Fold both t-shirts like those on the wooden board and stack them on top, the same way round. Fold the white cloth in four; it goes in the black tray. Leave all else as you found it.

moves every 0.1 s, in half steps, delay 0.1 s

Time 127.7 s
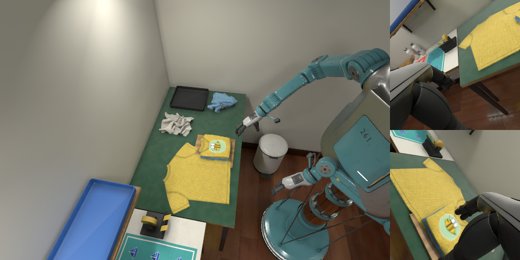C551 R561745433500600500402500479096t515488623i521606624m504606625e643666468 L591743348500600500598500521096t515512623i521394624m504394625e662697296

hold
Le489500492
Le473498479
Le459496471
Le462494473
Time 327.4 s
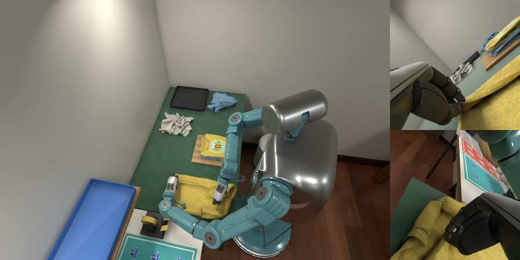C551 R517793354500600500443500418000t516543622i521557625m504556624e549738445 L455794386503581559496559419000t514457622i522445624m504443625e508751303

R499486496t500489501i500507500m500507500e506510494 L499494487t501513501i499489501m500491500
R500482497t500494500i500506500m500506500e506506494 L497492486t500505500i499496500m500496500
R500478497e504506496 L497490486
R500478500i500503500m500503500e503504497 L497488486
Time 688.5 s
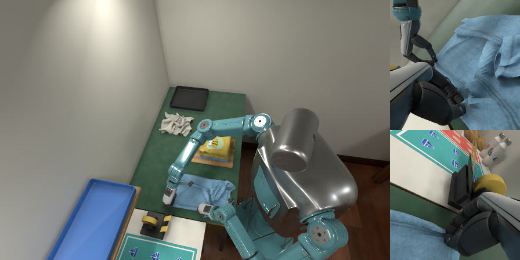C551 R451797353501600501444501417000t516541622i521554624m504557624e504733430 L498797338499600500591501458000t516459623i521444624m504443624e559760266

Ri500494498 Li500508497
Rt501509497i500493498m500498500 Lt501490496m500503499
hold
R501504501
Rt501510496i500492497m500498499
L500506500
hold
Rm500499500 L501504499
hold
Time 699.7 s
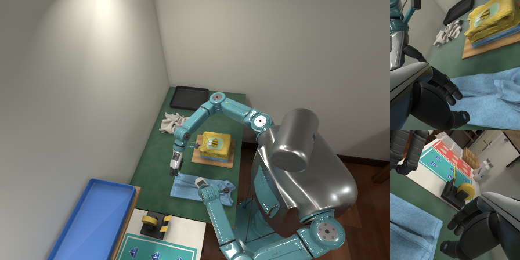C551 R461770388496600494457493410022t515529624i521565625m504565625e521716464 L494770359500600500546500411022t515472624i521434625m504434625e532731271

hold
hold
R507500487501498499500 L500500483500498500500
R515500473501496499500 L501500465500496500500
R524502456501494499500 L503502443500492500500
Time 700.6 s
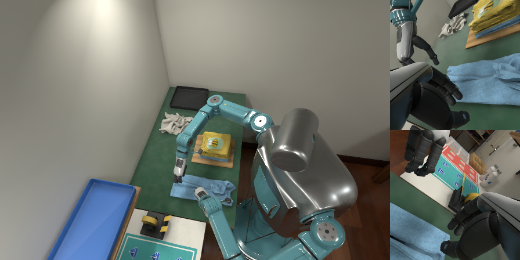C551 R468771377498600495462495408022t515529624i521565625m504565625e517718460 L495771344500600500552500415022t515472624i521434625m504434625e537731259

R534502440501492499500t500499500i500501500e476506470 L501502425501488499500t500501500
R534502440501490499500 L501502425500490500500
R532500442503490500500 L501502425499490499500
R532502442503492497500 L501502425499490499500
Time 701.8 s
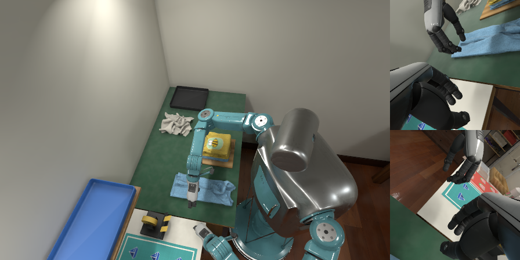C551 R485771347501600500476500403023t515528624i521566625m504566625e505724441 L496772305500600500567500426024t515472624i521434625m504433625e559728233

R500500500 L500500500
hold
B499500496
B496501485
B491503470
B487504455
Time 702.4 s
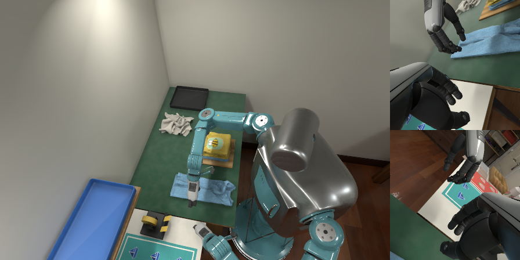C551 R485771349501600500475500403023t515528624i521566625m504566625e507724443 L495772307500600500566500425024t515472624i521434625m504433625e557728234

B484505443
B482506435
B481506432
B481506433
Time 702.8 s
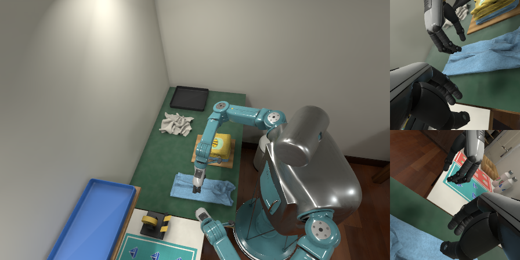C551 R493771368501600500459500409023t515528624i521566625m504566625e530724456 L496772325501600500552500415024t515472624i521434625m504433625e545728242

B482506438
B485505446
B489504458
B493502472
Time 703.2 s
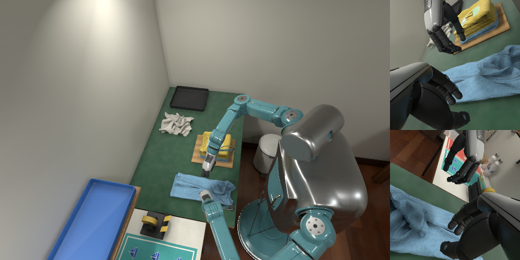C551 R506771387500600500442500418023t515528624i521566625m504566625e559724467 L501772345500600500535500406024t515472624i521434625m504433625e533728254

B497501488
hold
hold
hold
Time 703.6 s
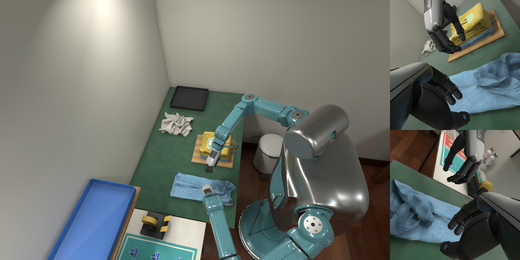C551 R510771392500600500438500421023t515528624i521566625m504566625e567724469 L502772350500600500530500405024t515472624i521434625m504433625e530728258

hold
L503502500500496500500
R500500500500502500500 L506504500500494500500
R501500501500504500500 L510506501500490500500
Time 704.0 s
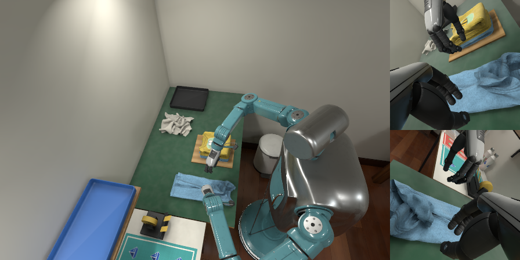C551 R510771392501600500438500421023t515528624i521566625m504566625e567724469 L502772349500600500532500405024t515472624i521434625m504433625e530728258

R503500503500504500500 L510506501500486500500
R503500503500504500500 L511508503500486500500
R503500503500504500500 L511508503500486500500t500501500i500499500
R501500504500504500500 L511510503500486500500
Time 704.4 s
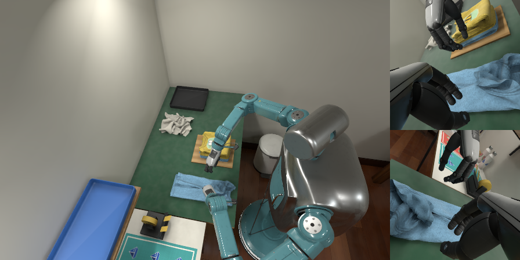C551 R510771392501600500436500423023t515528624i521566625m504566625e567724470 L504773350500600500540500408024t515472624i521434625m504433625e531730257

R503500506500504500500 L510510504500484500500m500499500
R506500506500504500500 L510512504500484500500
R506500506500504500500 L511512506500486500500
R506500506500504500500 L511514506499486501500
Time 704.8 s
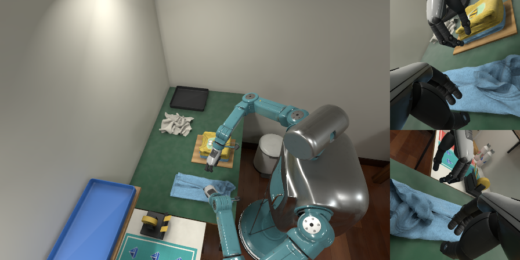C551 R511771393500600500434500425023t515528624i521566625m504566625e568724470 L507775351500600500550500413025t515473624i521433625m504433625e532732258

R504500507500504500500 L509514506499486501500t500501500
R507500507500504500500 L509514506500486500500
R507500507500504500500 L510514507500486500500
R507502507500504500500 L510514507500486500500
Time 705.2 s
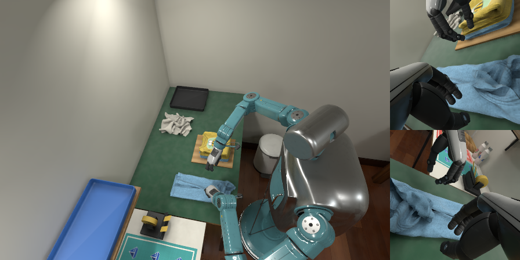C551 R512771395500600500432500427023t515528624i521566625m504566625e570724472 L509778352500600500558500419026t515474624i521433625m504433625e533736260

R507502510500504500500 L510514507500486500500t500501500i500499500m500499500
R509500508500504500500 L507516507500486500500
R509498508500504500500 L507516507500486500500
R509500508500506500500 L507518507500484500500
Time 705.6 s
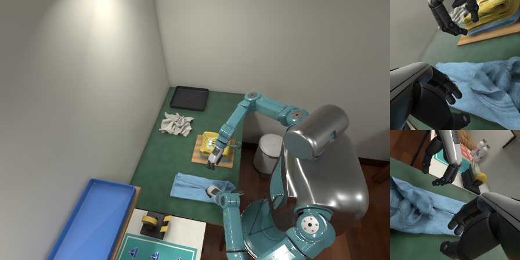C551 R514771396500600500430500429023t515528624i521566625m504566625e572724473 L511781353500600500566500425027t515474624i521432625m504432625e533739262

R510500510500506500500 L509518508501484501500
R511500511500506500500 L509522508501486501500
R513500513500506500500 L509524508500486500500
R514500514500508500500 L507526510500486500500
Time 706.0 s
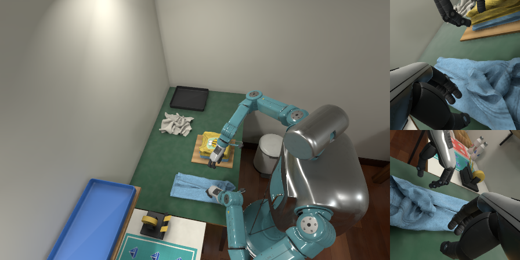C551 R516771398500600500427500432023t515528624i521566625m504566625e575724475 L512785355500600501574501433028t515475624i521432625m504432625e535744265

R516500513500508500500 L507522513499486501500e503516520
R514500511500506500500 L507514516499488501500
R513500510500506500500 L506508520500492500500
R514500508500506500500 L509506528
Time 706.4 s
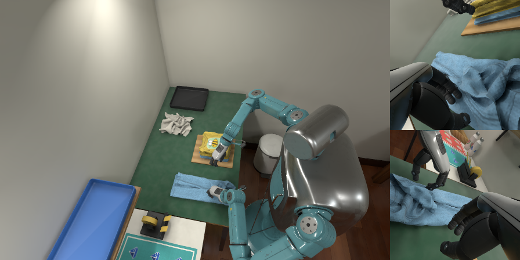C551 R519771401500600500423500436023t515528624i521566625m504566625e578723477 L514789357499600500580500441028t515475624i521432625m504432625e536747269

R516500507 L509504534
R511500506500504500500 L507502538
R509500506 L509502540
R507500504 L509502540
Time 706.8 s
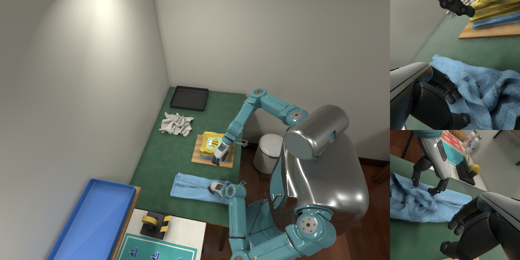C551 R521771403500600500421499439023t515528624i521566625m504566625e581723478 L515790364500600500581500442028t515475624i521432625m504432625e535750276

R507500504 L509502540
L506500525
hold
hold
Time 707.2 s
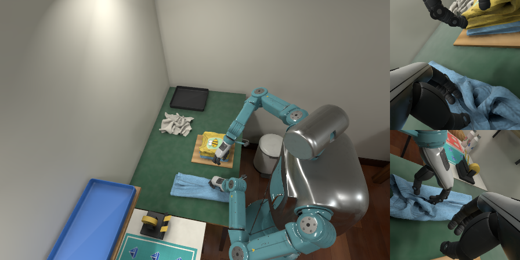C551 R523771404500600500421499439023t515528624i521566625m504566625e583723479 L517791372500600500581500442028t515475624i521432625m504432625e535752284

hold
hold
R500502500501500499500 L501502510
R501502499 L503500520500498500500
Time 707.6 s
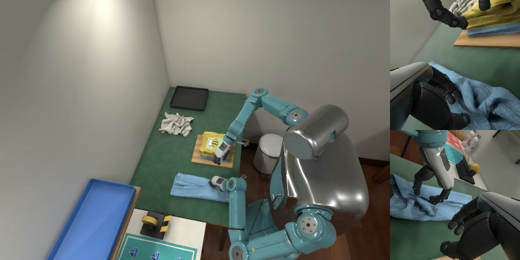C551 R523771404500600500421500439023t515528624i521566625m504566625e583722479 L517791372500600500581500442028t515475624i521432625m504432625e535752284

R503502497 L506488520
R501502496 L504474513500502500500e487488516
R500502494500498500500 L501470504500508500500
R499502493500496500500t500499500 L500474497500512500500
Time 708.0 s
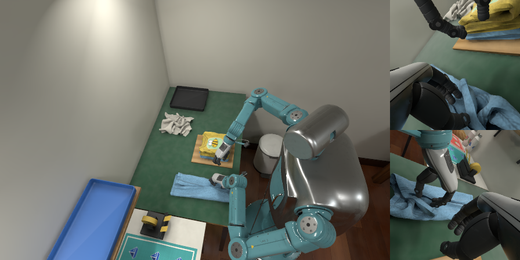C551 R523772403500600500421500439023t515528624i521566625m504566625e582723479 L518788375500600500581500442028t515475624i521432625m504432625e534751288

R499502493500494500500 L497478492500514500500
R497502492500494500500 L496480490500514500500
R497502492500494500500 L494482486500514500500
R499502490500494500500i500501500 L494482483500514500500
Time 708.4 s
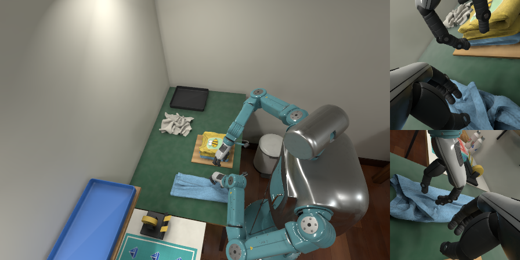C551 R523772402500600500423501436024t515527624i521566625m504566625e581723478 L517783374500600500576500434028t515475624i521432625m504432625e532748285

R497502489500494500500 L494484480500514500500t501496500i500503500m500501500
R497502489500494500500 L494486480500514500500t501500500i499500500m500499500
R496502490500494500500 L493488479499514499500t500500501i499500500m500501500
R497502489500494500500m500501500 L493488479499516499500t500501500i500499500
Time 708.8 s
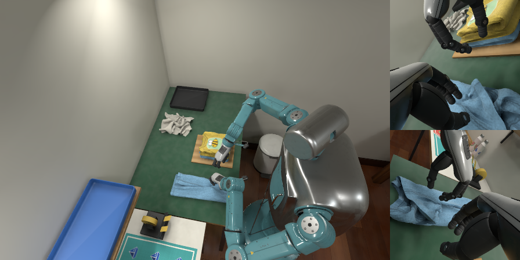C551 R522773399501600500426501433025t515527624i521567625m504566625e579724477 L516780370499600500568501427025t515473624i521433625m504432625e530745279

R497502489500494500500 L493490479500516500500
R497502489500494500500 L494492480500514500500
R497502489500494500500 L496492482500514500500
R499504490499494501500 L496492482503514500500
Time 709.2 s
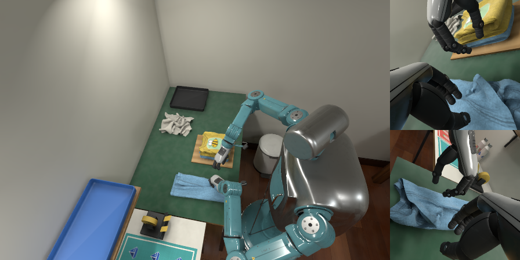C551 R521773397500600500429501430025t515527624i521567625m504567625e577725476 L515778365500600500560500420026t515474624i521432625m504433625e530741274

R499504490499494501500 L496494482503514500500
R497502489499494501500 L497496483503514500500
R497502489499494501500 L497496483501514501500
R496504490497494503500 L496498482501514501500
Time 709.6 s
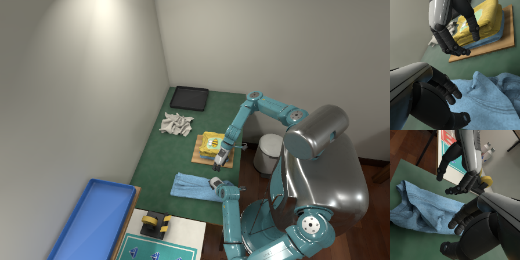C551 R521774395500600500432500427025t515527624i521567625m504567625e576725474 L514776362499600502551502414026t515474624i521432625m504433625e530739268

R496504490497494503500 L497498483503514500500
R497502489499494501500 L497498483503514500500
R497502489499494501500 L497498480501514501500
R496502487497494503500 L496498482501514501500
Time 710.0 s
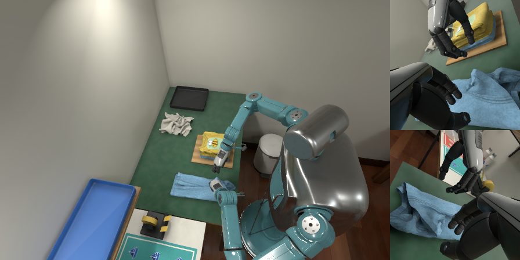C551 R520774393498600498435497424025t515527624i521567625m504567625e575726474 L513776358499600503542503409026t515474624i521432625m504433625e531737263

R497504489497494503500 L496498482503514500500
R496504490499494501500 L496498482504514501500e504480476
R496502490497494500500 L497498483504514501500
R496500490497494503500 L497498486501512501500
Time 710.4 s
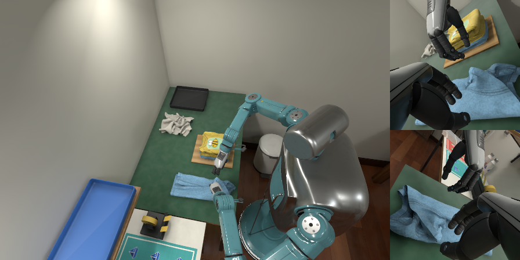C551 R519775390497600497439495421025t515527624i521567625m504567625e573727472 L512775354498600505533506406026t515474624i521432625m504433625e533734258

R497502492499496501500 L497500489500508500500
R499502496499496501500 L499500490500506500500
R500502497
R500500500500500500500
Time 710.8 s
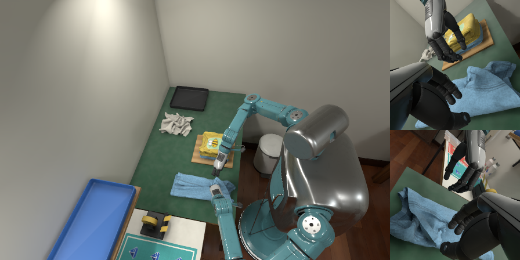C551 R519775388496600495442494419025t515527624i521567625m504567625e573728472 L512775352498600506526507404026t515474624i521432625m504433625e533731255

hold
hold
hold
L504506510t500498500i500502500
L510516521t500494499i500504499m500501500
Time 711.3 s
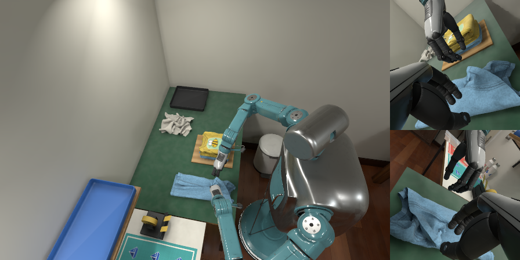C551 R519775388496600495442494419025t515527624i521567625m504567625e573728472 L512775352498600506525507404026t515474624i521432625m504433625e533731255

L514526528499502499500t499500500i500501500m500499500
L519534530t500496499i500503499m500502500
L519540527t500500501i500500501
L517542525t500499500i500501500m501500500
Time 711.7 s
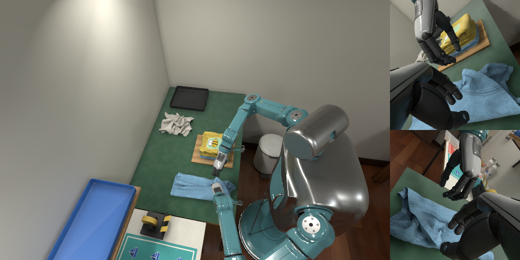C551 R519775388496600495442494419025t515527624i521567625m504567625e573728472 L515780357499600506525506403022t515471624i521435625m504433625e533735259

L513542518t500495499i500503499m500501499
L511540514t500499500i500501500m500500501
L509534508t500495499i500504499m500502500
L506524506t501491497i500506498m500504499
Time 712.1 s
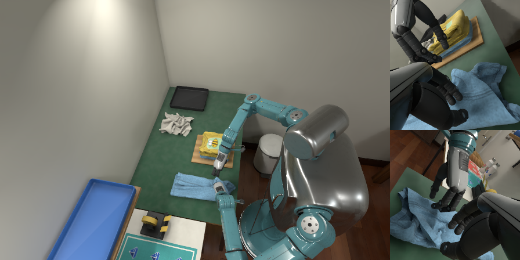C551 R519775388496600495442494419025t515527624i521567625m504567625e573728472 L518789361499600506525506403017t515468623i521437625m504434625e534741263

L503512503t500502501i500499501m500501500
Lt500501501i500499501m500501500
Lt500499500i500501500m500501500
hold
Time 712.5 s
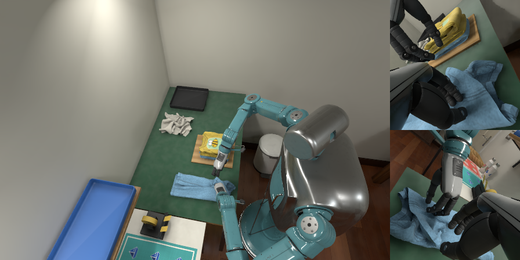C551 R519775388496600495442494419025t515527624i521567625m504567625e573728472 L518792362499600506525506403014t516466624i521438625m504436625e535743264

Lt500498500i500502500
Lt500501500i500499500
Lt499503501i500498501
Lm500500501
L500502500t500502501
hold
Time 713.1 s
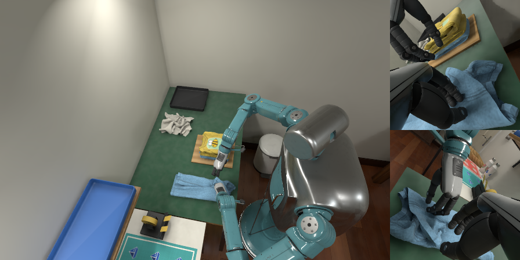C551 R519775388496600495442494419025t515527624i521567625m504567625e573728472 L518792362499600506525506403011t515465623i521439625m504438625e535743264

L500502500
L500502500
hold
L500502500
L500504500
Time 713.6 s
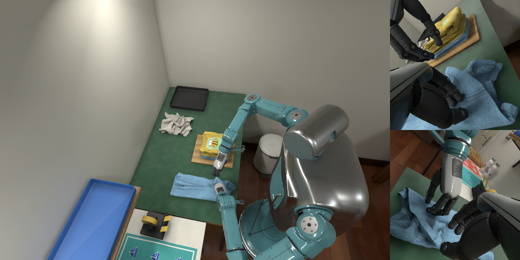C551 R519775388496600495442494419025t515527624i521567625m504567625e573728472 L518792362499600506525506403013t515466624i521439625m504438625e535743264

hold
hold
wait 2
L501502499
L500502494
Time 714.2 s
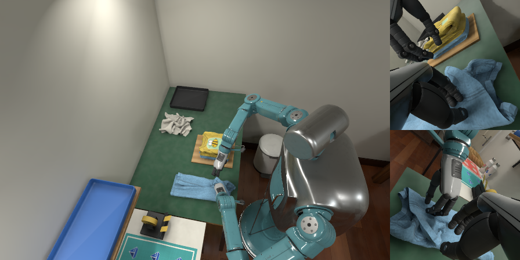C551 R519775388496600495442494419025t515527624i521567625m504567625e573728472 L518793362499600506525506403013t515466624i521439625m504438625e535743264

L499502490
L497502489
L499502490
L497502492
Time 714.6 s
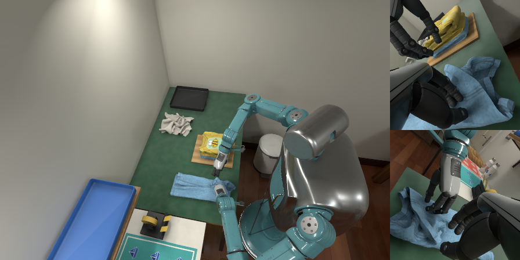C551 R519775388496600495442494419025t515527624i521567625m504567625e573728472 L518793360499600506525506403013t516466624i521439625m504437625e536743263

L497504492
L497504489
L499504487
L499502490
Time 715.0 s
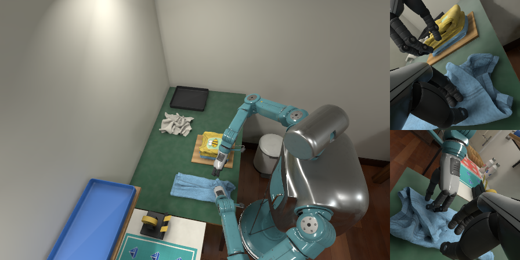C551 R519775388496600495442494419025t515527624i521567625m504567625e573728472 L518794358499600506525506403013t516466624i521439625m504437625e536742261

L497502492
L497502492
L499502490
L499502490
